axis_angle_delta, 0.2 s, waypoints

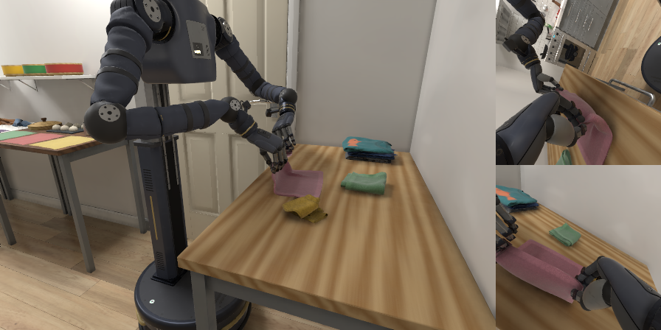R 417 -101 893, 4 25 -97, 99 10 7, 0, tips 16 42 123, 22 56 126, 4 55 124, -12 51 122, -27 52 109. L 406 98 893, 39 -17 -90, 29 95 -5, 0, tips 18 -41 123, 21 -58 125, 4 -54 124, -12 -52 121, -27 -54 109. Base. Camera 650 -878 1172, -36 87 -32, 93 38 -2

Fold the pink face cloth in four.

right position: 1.4 0.1 0.3; rotation: -0.16 0.99 0.03 1.7; thumb: 0.1 1.0 -0.4; index: -0.1 -0.9 -0.3; middle: 0.0 -0.1 0.0; ring: 0.0 0.0 0.0; little: 0.0 0.0 0.0
left position: 1.2 0.1 0.3; rotation: -0.32 0.70 0.64 2.4; gripper: 0.0; thumb: -0.2 -0.9 -0.4; index: -0.1 0.7 -0.2; middle: 0.0 0.1 -0.1; ring: 0.0 -0.1 0.0; little: 0.0 0.0 0.0
base: 0.0 0.0 0.0
